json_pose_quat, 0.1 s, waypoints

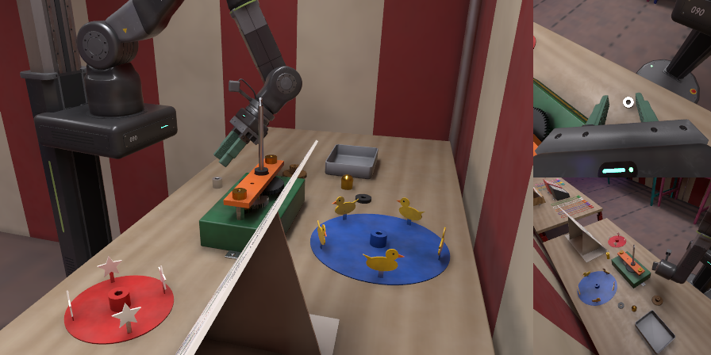R 436 -67 79, -49 -49 -73, -70 71 -1, 46. Base. Camera 959 -911 426, -40 83 -38, 90 43 -1
{"arm": {"position": [0.436, -0.067, 0.079], "rotation": [0.341, 0.351, -0.860, 0.143], "gripper": 0.046}, "base": [0.000, 0.000, 0.000]}

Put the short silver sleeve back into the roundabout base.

{"arm": {"position": [0.422, -0.064, 0.051], "rotation": [0.369, 0.381, -0.831, 0.171]}, "base": [0.000, 0.001, 0.000]}
